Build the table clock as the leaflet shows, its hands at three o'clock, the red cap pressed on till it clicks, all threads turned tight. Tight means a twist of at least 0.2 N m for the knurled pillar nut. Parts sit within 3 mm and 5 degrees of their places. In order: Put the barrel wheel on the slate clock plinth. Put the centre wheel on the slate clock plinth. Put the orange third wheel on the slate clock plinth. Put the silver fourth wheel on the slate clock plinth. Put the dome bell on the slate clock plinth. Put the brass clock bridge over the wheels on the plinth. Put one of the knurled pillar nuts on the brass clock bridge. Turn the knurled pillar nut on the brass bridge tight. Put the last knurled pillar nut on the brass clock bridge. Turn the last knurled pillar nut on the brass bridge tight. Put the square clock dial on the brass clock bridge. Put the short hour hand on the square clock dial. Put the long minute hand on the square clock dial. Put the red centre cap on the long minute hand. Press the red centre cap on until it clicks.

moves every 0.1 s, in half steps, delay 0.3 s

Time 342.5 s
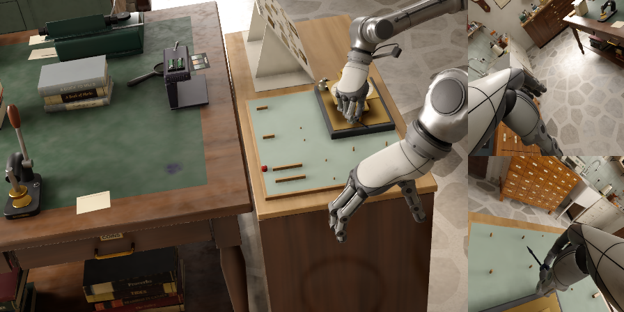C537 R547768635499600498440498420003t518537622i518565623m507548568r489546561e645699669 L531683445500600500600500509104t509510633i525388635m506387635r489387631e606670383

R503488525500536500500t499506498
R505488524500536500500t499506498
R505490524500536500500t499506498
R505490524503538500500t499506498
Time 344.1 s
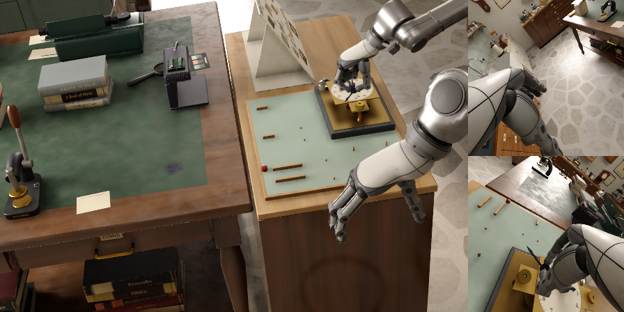C537 R549761658499600498402500520003t518537622i518565623m507548568r489546561e661700670 L531683445500600500600500509104t509510633i525388635m506387635r489387631e606670383

R505490524502536499500t499506498
R503492525500536500500t499506498
R503494525500536500500t499506498
R503492525502536499500t499506498
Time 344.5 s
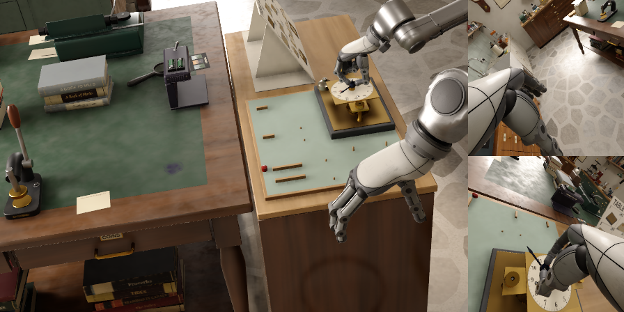C537 R549759664499600499412500547003t518537622i518565623m507548568r489546561e660705669 L531683445500600500600500509104t509510633i525388635m506387635r489387631e606670383

R505494524500536497500t498506498
R505496524499536498500t498506498
R504502519500532500500t498506498
R502506513502524499500t498506498
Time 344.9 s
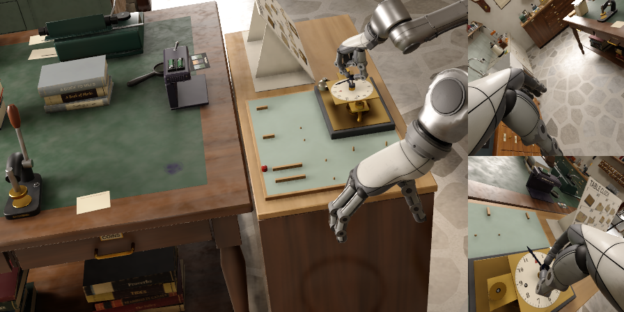C537 R550758670499600499428500569003t518537622i518565623m507548568r489546561e657708668 L531683445500600500600500509104t509510633i525388635m506387635r489387631e606670383

R502504506502514499500t498506498
R503502500t498506498
Rt498506498
Rt498506498
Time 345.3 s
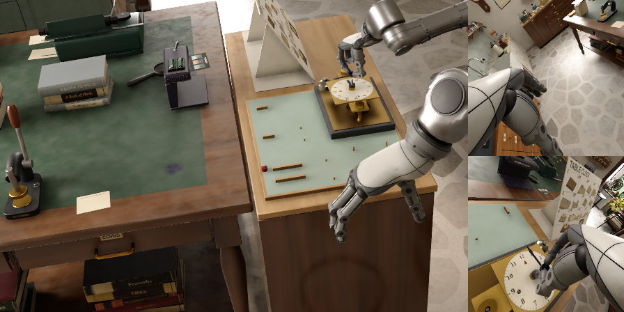C537 R550759674499600498445501583003t518537622i518565623m507548568r489546561e654711667 L531683445500600500600500509104t509510633i525388635m506387635r489387631e606670383

Rt498506498
Rt498506498
R502498496t498506498
R501504494t498506498
R499510496t498506498
R500510497t498506498
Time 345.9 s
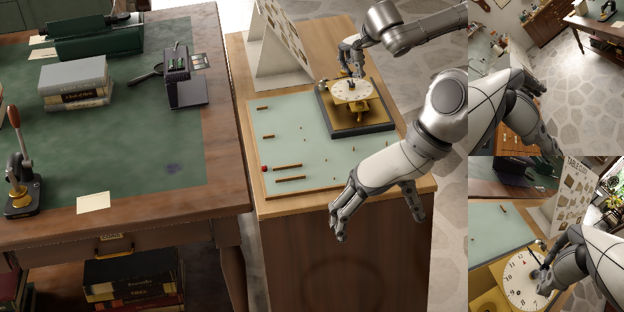C537 R550759674499600498445501584003t518537622i518565623m507548568r489546561e654711667 L531683445500600500600500509104t509510633i525388635m506387635r489387631e606670383

R503512498t498506498
R503516498t498506498
R502516499t498506498
R502512499t498506498
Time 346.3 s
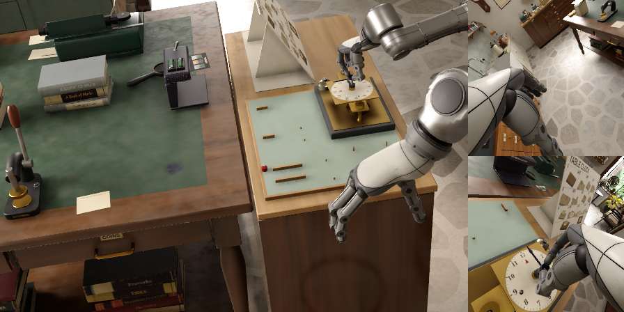C537 R550762674499600498445501584003t518537622i518565623m507548568r489546561e654713666 L531683445500600500600500509104t509510633i525388635m506387635r489387631e606670383

R502506499t498506498
Rt498507498
Rt498507498
Rt498507498
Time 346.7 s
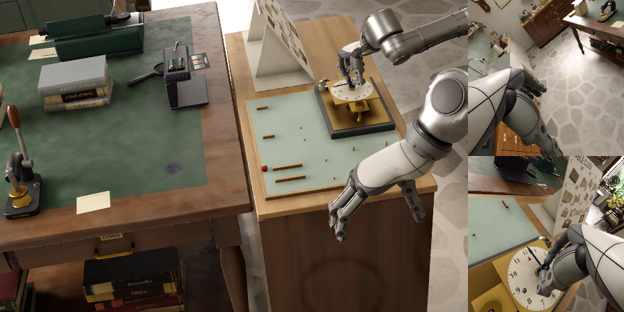C537 R550766674499600498445501584003t518537622i518565623m507548568r489546561e654715666 L531683445500600500600500509104t509510633i525388635m506387635r489387631e606670383

Rt498507498
R503498498500502500500t498507498i501494498
R503498498500506500500t498507498
R502498499500508500500t498506498
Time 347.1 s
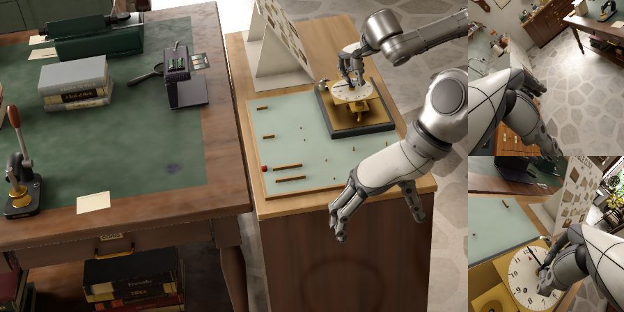C537 R550766674499600498445501584003t518537622i519565623m507548568r489546561e654715666 L531683445500600500600500509104t509510633i525388635m506387635r489387631e606670383

Rt498506498
Rt498506498
Rt498506498
Rt498506498
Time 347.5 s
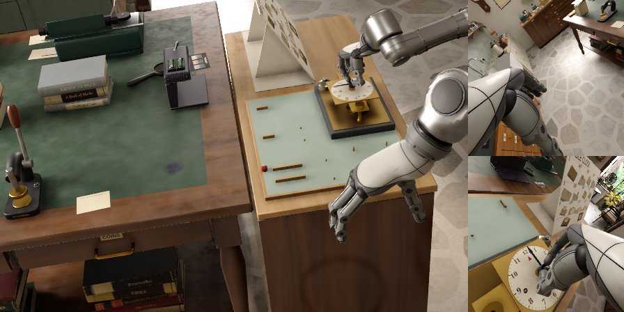C537 R550765674499600498449501586002t518538622i519565623m507548568r489546561e653716665 L531683445500600500600500509104t509510633i525388635m506387635r489387631e606670383

Rt499503499i501497499
Rt500500501i500499500
Rt500499500i500501500
hold
Rt500499500i500501500
Rt500499500i500501500
